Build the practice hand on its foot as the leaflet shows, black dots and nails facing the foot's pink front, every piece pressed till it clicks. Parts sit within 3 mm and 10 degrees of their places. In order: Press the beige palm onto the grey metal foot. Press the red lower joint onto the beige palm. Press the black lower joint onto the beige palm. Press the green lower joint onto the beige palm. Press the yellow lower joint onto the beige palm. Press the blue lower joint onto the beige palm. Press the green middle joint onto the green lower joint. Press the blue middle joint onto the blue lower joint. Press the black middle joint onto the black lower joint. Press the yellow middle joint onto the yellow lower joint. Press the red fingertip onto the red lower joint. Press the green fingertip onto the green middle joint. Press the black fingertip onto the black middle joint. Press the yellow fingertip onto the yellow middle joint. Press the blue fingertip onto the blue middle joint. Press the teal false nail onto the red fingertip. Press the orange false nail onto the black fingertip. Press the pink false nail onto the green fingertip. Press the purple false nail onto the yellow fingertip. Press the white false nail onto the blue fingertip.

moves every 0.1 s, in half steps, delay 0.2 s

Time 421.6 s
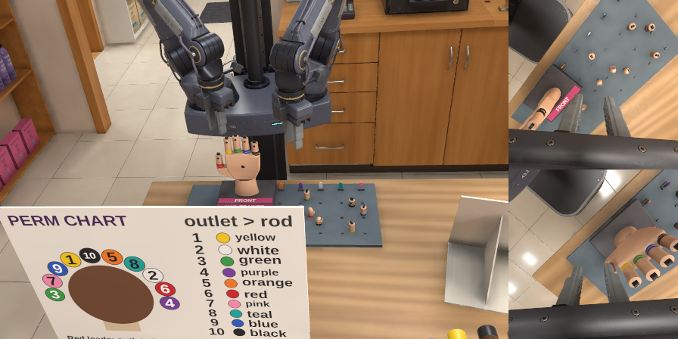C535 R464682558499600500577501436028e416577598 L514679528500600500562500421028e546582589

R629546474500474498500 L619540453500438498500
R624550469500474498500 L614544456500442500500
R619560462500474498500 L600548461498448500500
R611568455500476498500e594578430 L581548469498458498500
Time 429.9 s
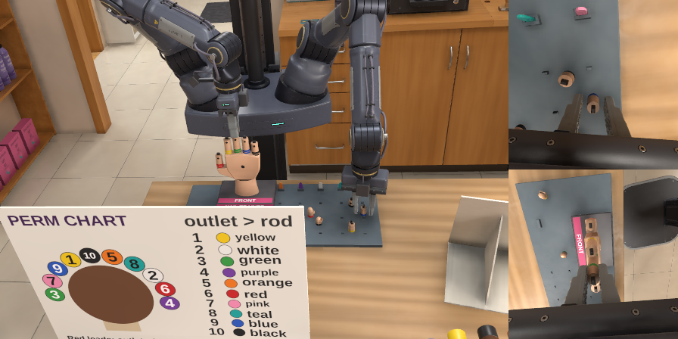C535 R470676545500600500510500599015e406589582 L550726518500600500596500471028e554605566

hold
hold
hold
L498500502
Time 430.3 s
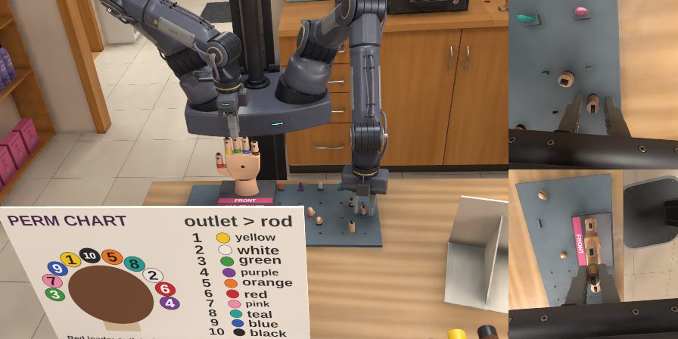C535 R470675545500600500510500599028e406589583 L550726518500600500596500471022e554605566

hold
R498496502 L498496502
R496478503 L498482502
R487458505500502500500 L496462503500496500500
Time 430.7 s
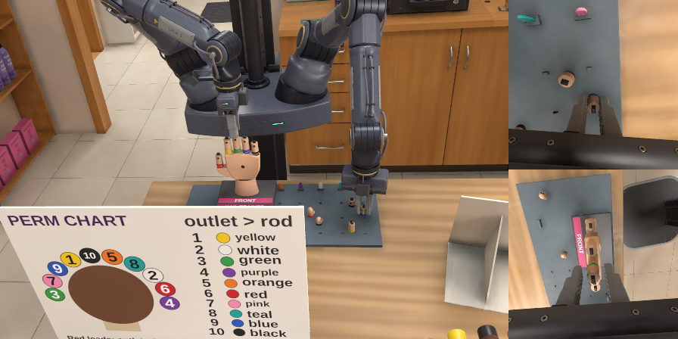C535 R470675545500600500510500599029e406589583 L550726518500600500596500471015e554605566

R442452514500514500500 L474440511500478500500
R394456522500528500500 L447424519500458500500
R367462527500534500500 L420416529500440498500
R361468528500534500500 L405420534500430500500
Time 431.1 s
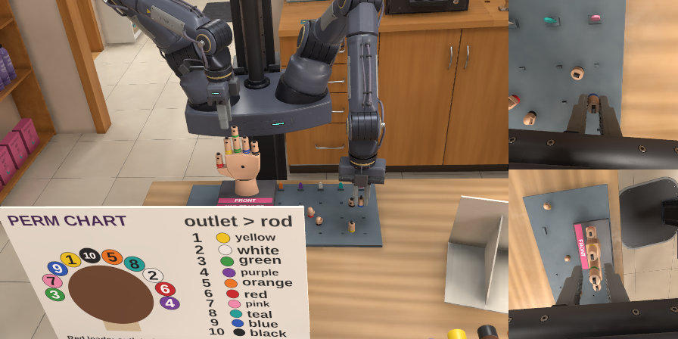C535 R458666547500600500521500598029e400583595 L544715520500600500599500486015e550597572

R365476528502532500500 L401424536502428500500e422448549
R371482526502530502500 L397424537500428500500
R402492520500522502500 L397426537500430500500
R435500513500512502500 L399428537500430500500
